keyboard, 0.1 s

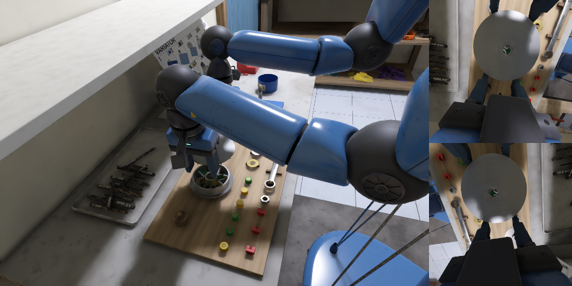R -24 418 565, -5 99 -15, -94 0 33, 50. L -67 421 440, 6 99 15, 94 0 -33, 51. Base. Camera 544, -6 62 78, 100 9 0

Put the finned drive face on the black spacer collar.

R> x1 L> x1 B 1 -5 -0.2
